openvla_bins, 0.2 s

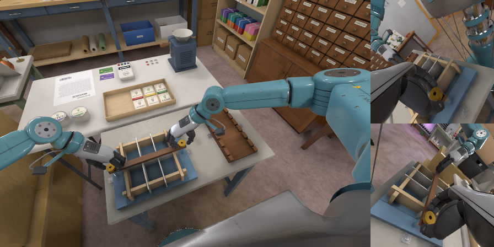R -13 75 607, 1 61 79, -98 15 -10, 35, tips 15 22 124, 24 71 125, 7 72 125. L -257 150 549, -1 62 78, -100 3 -3, 35, tips 15 -22 124, 24 -71 125, 6 -71 125. Base. Camera 622, 0 -62 -78

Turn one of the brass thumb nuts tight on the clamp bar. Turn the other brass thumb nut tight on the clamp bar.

128 128 127 127 89 80 93 128 128 128 128 128 128 128 128 128 128 128 128 129 87 79 92 128 128 128 128 128 128 128 128 128 128 128 128
